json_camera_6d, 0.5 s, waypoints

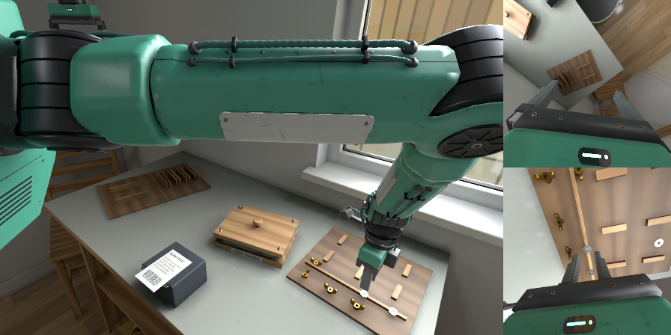R 284 274 687, -2 90 44, 66 -32 68, 29. L -471 -321 793, -2 90 44, -100 -1 -2, 110. Base. Camera 614, 1 -90 -45
{"right": {"position": [0.284, 0.274, 0.687], "rotation": [-0.752, -0.304, 0.584, 0.659, -0.324, 0.679], "gripper": 0.029}, "left": {"position": [-0.471, -0.321, 0.793], "rotation": [0.009, 0.444, -0.896, -1.000, -0.011, -0.016], "gripper": 0.110}, "base": [0.000, 0.000, 0.000]}

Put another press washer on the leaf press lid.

{"right": {"position": [0.283, 0.310, 0.704], "rotation": [-0.752, -0.303, 0.585, 0.659, -0.324, 0.679], "gripper": 0.029}, "left": {"position": [-0.471, -0.321, 0.794], "rotation": [0.009, 0.444, -0.896, -1.000, -0.010, -0.015], "gripper": 0.110}, "base": [0.000, 0.000, 0.000]}
